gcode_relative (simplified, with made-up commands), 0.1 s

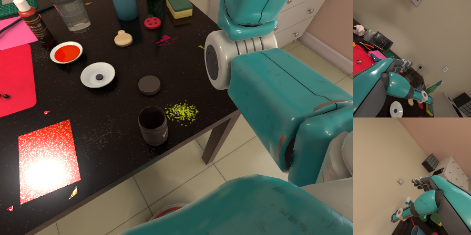R 384 -233 431, 95 28 17, 27 -96 4, 63, tips 10 -8 81, 14 69 82, 3 70 83, -8 70 80, -19 69 68. L 365 119 308, 53 -84 15, -85 -53 5, 63, tips 10 8 81, 14 -69 82, 3 -70 83, -8 -70 80, -19 -69 68. Camera 111 -32 385, 43 -24 -87, -49 -87 0

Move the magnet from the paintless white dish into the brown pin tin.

T1 M100 (index) -1.0 0.0 0.0
T1 M100 (middle) 0.0 -12.0 -1.0
T1 M100 (ring) 0.0 -7.0 1.0
T1 M100 (little) 0.0 -1.0 1.0
